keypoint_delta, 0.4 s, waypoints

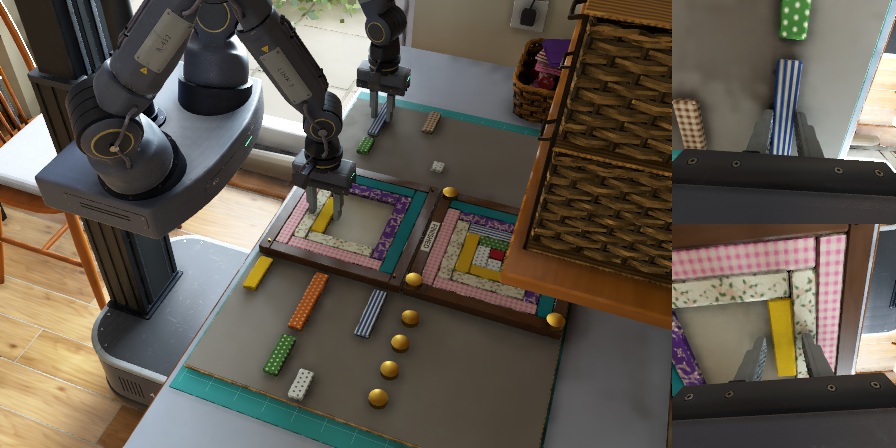R -28 931 982, 0 100 0, -93 0 37, 40. L 98 943 1315, 0 100 -1, -93 0 37, 25. Camera 1716, -1 70 71, 100 1 0

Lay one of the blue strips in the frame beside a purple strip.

R502495494500499501500499501 L500494495523501492477501510
